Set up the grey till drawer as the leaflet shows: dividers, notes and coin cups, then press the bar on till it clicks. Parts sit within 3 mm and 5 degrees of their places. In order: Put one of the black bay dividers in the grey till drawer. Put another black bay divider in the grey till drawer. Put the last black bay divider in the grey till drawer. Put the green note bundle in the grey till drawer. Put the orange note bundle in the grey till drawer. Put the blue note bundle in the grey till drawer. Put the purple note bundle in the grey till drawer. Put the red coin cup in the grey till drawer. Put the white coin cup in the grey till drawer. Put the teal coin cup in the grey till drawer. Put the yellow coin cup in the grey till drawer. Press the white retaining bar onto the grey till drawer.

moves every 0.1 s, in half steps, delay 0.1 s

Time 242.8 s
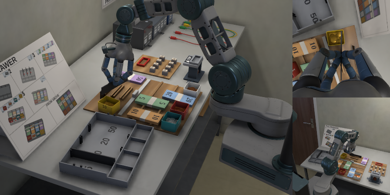C532 R478702596484597482493517598007t500487656i513500656m500513656r487500656e545612575

R495500418500536500500
R495500418500538500500e512478424
R495498418500538500500
R495500418500538500500
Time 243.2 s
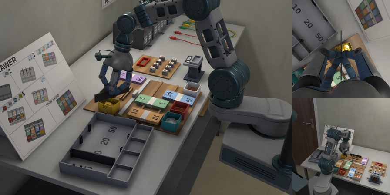C532 R476702579479597487520518596007t500487656i513500656m500513656r487500656e548607560

R496500419500538500500
R495500418500536500500
R495498415501536499500
R495500418501538499500
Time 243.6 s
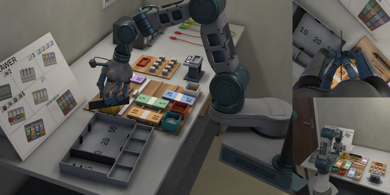C532 R475702561477597493546517587007t500487656i513500656m500513656r487500656e550605547

R495500418500538500500
R495500418500536500500
R495500418500536500500
R495500418501538501500
